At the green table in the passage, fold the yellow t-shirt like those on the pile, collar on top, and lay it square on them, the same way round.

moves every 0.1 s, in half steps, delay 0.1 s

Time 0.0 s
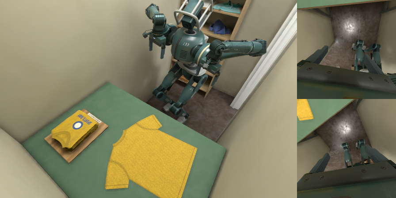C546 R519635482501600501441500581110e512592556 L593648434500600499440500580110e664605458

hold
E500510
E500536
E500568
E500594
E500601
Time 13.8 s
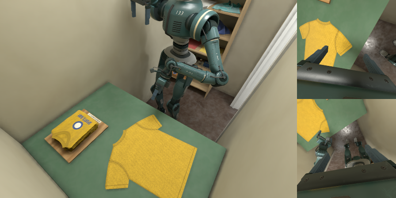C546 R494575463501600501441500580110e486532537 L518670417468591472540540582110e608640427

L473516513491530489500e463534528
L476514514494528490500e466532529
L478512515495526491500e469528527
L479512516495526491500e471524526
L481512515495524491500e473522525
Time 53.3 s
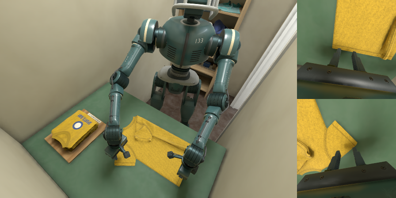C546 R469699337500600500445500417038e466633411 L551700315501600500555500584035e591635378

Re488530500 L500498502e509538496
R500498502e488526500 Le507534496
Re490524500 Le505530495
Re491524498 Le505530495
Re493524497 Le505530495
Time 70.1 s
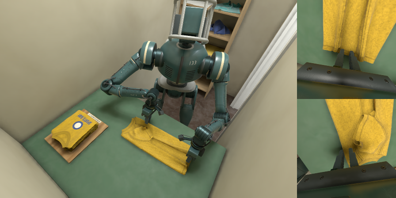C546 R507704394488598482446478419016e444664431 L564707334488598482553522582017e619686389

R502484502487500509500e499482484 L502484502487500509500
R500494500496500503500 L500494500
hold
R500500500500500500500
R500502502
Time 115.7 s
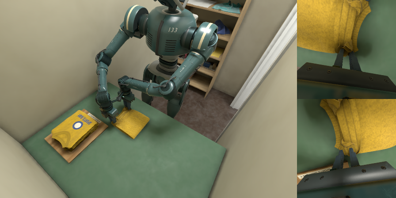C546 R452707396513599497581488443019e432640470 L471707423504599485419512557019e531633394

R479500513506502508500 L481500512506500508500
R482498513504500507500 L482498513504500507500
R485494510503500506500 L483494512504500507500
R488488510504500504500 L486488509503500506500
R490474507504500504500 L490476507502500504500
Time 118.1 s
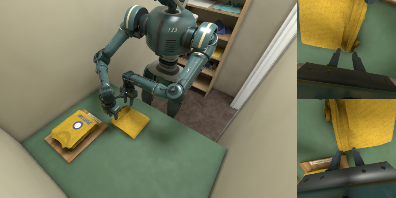C546 R456694393502600503582500443036e432636463 L475694420493599490418500557037e540629383

R557502460 L554502460500500503500
R558504458500500503500 L557504460500500503500
R557504460500500503500 L557504460500500503500
R555506461500500503500 L555506461500500503500
R552508461499500504500 L551508463
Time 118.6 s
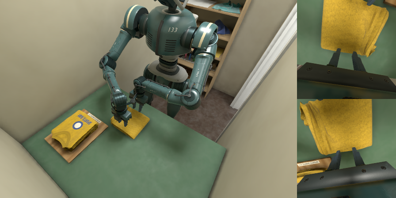C546 R472695382499600503582503443036e444636451 L490695409489599490418497557037e557627373

R550510464 L548510466500500503500e557488480
R546510469500500503500 L544512467
R540510472 L540512469
R533508476 L533510476500500500500
R519506485499500501500 L518506487
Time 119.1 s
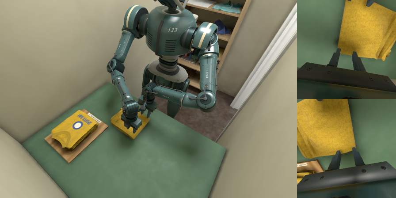C546 R485698373496600503582505443036e458634441 L503698399487599490418495558037e573625368

hold
hold
L500500500
hold
R500498500 L500498500
Re494508500 Le501504496
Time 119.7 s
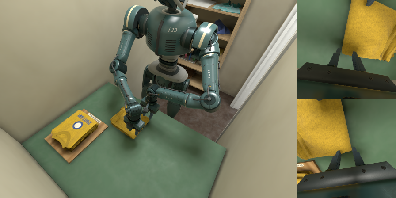C546 R487698371495600503582505443036e461633439 L505698398487599490418495558037e576624367

Re490518499 Le503512494
Re490524499 Le503516491
Re489524498 Le503518491
Re489526498 Le501520493
Re491526497 Le501518490
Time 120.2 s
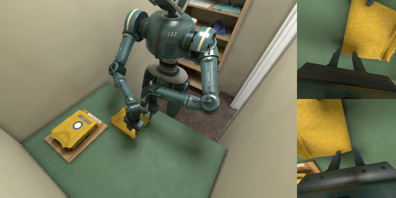C546 R487698371495600503582505443036e459638439 L505698398487599490418495558037e576628366

Re493524496 L500500500e501516493
R501500501e494520497 L501502499500500500500e503516494
R501502501e496514499 Le503512497
R500502500e499508499
hold
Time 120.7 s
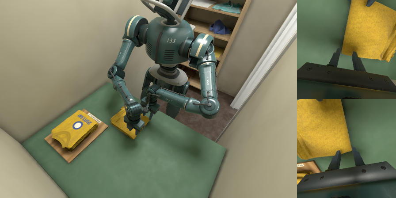C546 R487698372495600503582505443036e457644438 L505698397487599491418495558037e576632364

hold
R500500500
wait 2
R501508499503500503500 L501508499502500504500
R506514497504500507500 L504514496504500507500
R508520494506500508500 L507520496507500510500
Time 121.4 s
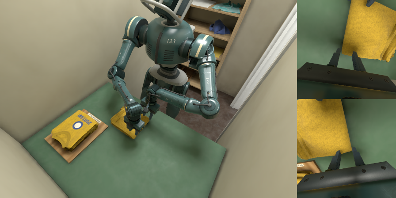C546 R487699371495600504582506443036e458644437 L505699397486599491418494557037e577633364

R508524494507500510500 L507522493507500510500
R508524494509500511500 L507524493508500512500
R508524494509500511500 L507524493508500512500
R507520496507500510500 L507520493507500510500
R506516497504500507500 L504516496504500507500
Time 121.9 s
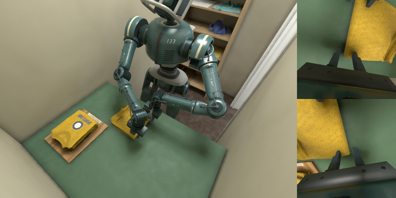C546 R489705370485598511581518444036e468641433 L507705395476597497420482557037e587635366

R503508497502500504500 L501508499502500504500
hold
R500500500
hold
hold
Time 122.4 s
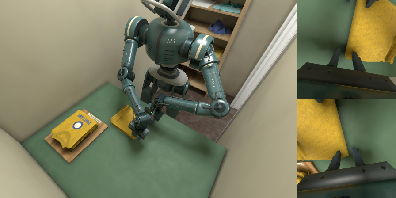C546 R490707369482597513580522444036e473640431 L508707395473596500420478556037e590636366

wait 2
R500504500 L499502499
R499506501 L499504499
R499506501 L500506500
R499506501 L500506500
R499506501 L497506500
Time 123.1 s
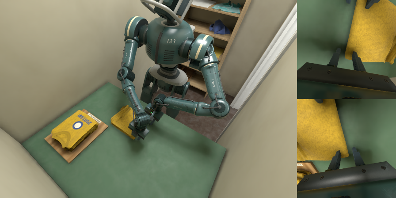C546 R490708370482598513580522444036e473641431 L508708395473596500420478556037e590636367

R500508500
R499508501 L500504500
R499506501 L500506500
R499506501 L499506499
R500508500 L497504500
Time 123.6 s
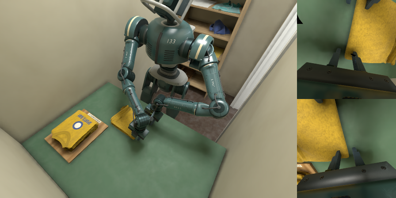C546 R490710370482597513580522444036e473641432 L508709395473596499420478556037e589637367

L497504500
L497504500501500501500
R499506501
hold
hold
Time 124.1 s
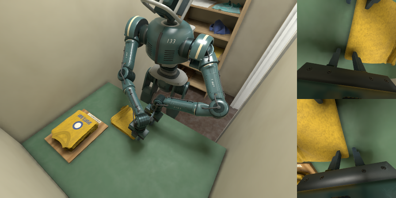C546 R490710370482598513580522444035e473641432 L508709395473596500420478556037e589637367

hold
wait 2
R499506501501500501464 L497504500500500500463
hold
R497506500500500500500
hold
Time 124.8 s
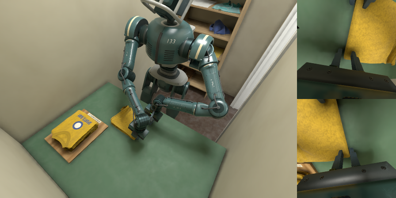C546 R489710370481597514580523444017e473641431 L507710395473596500420478556024e589637367

hold
hold
L500506500
R499506501
hold
hold
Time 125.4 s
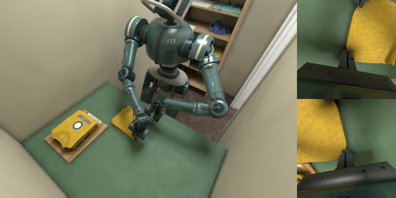C546 R490710370482597513580522444002e473641431 L507709395473596500420478556002e589637367

R499508501
hold
hold
hold
hold
R499506501
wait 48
R499498501500500497500 L500496500499500499500
R499490501497500494500 L500486503498500496500
R499482501496502493500 L497480503497500494500
R497476503496502493500 L497476503496500493500
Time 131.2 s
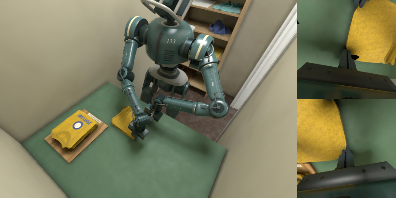C546 R489709370483598512580520444002e471642432 L507708395474597499420479556002e588636367

R497472503496500493500 L497472503496500493500
R494470503496500493500 L494470503494500492500
R492468506494500492500 L493470504494500492500
R490468507494500492500 L492470506494500492500
R490470507494500492500 L490470507493500490500
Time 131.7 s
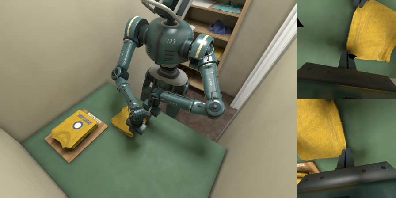C546 R488701371490599507581512443002e462643435 L506700396481598494419487557002e582634365

R489472506494500492500 L490470507494502489500
R488472508494500492500 L489472509495500490500
R489472509494500492500 L489474509494500492500
R489474509496500493500 L488474508494500495500
R489478509496500493500 L490478507496500493500
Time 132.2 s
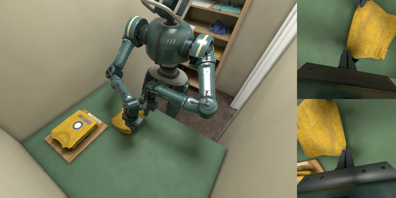C546 R485693373498600501581502442002e453644440 L503692398489599489418498558002e572631364

R490482507496500493500 L490482507496500493500e469486498
R492484506497500494500 L490484507497500494500
R494490503 L494490503
hold
hold
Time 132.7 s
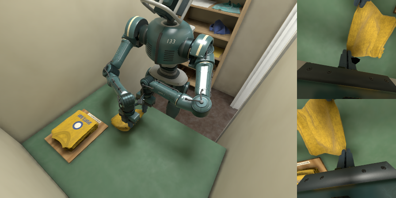C546 R483688375503600498581497442002e448644442 L500687400494599486418503558002e565629364

hold
hold
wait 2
R500488500 L500490500499502499500
R499474501499500499500 L500480500497502500500
R497466500 L499472501
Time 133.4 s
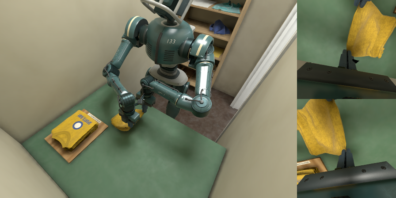C546 R483687375503600498581497442002e448644442 L500687400494599486419503558002e565628364

R497466500499498499500 L499468501499500499500
R497466500 L497464500
R497462500499500499500 L497462500500500497500
R499460499e487476493 L499460499498500496500
R499458499499500499500e480464492 L499458499497500497500
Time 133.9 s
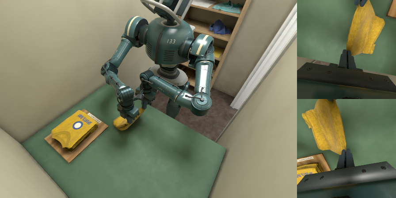C546 R482677375504600497582495443002e446641441 L500678400495599485419505558002e563624363

R499456499498500496500e477460492 L499456499497500497500
R499452499498500496500e479458494 L497454497
R496446499497502497500e476450494 L498448496497502497500e488458495
R496442496497506497500e479450494 L500444494497506494500e490436493
R494442497497508494500e481454496 L500442492497508494500e491436495
